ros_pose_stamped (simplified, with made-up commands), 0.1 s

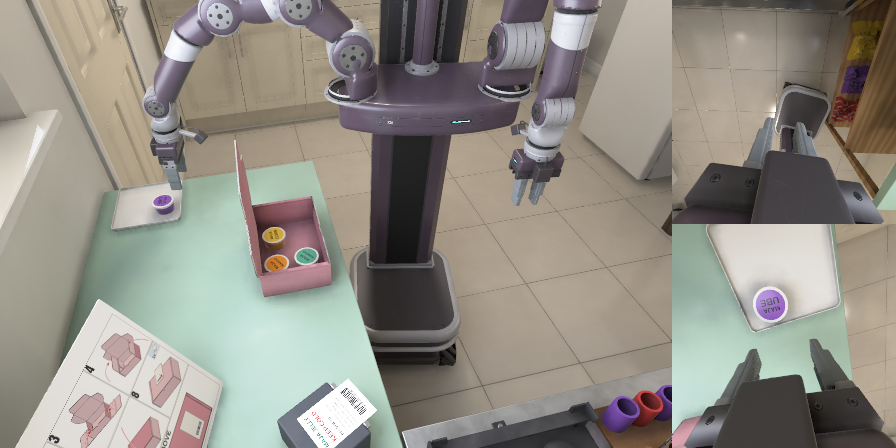R 118 -662 106, 0 -6 -100, -99 -11 1, 71. L 286 210 155, 1 0 -100, 8 -100 0, 30. Base. Camera 1096 -190 833, -73 -4 -68, -2 100 -3
right_pose: {position: {x: 0.1180, y: -0.6621, z: 0.1057}, orientation: {x: 0.745, y: -0.666, z: 0.020, w: 0.021}}
right_gripper: {position: 0.0706}
left_pose: {position: {x: 0.2861, y: 0.2101, z: 0.1549}, orientation: {x: -0.999, y: -0.041, z: -0.003, w: 0.002}}
left_gripper: {position: 0.0298}
base: {forward: 0.0000, left: 0.0000, turn_left: 0.000}

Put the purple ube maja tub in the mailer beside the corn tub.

right_pose: {position: {x: 0.1319, y: -0.7016, z: 0.0954}, orientation: {x: 0.759, y: -0.650, z: 0.027, w: 0.025}}
left_pose: {position: {x: 0.2859, y: 0.2102, z: 0.1549}, orientation: {x: -0.999, y: -0.041, z: -0.003, w: 0.002}}
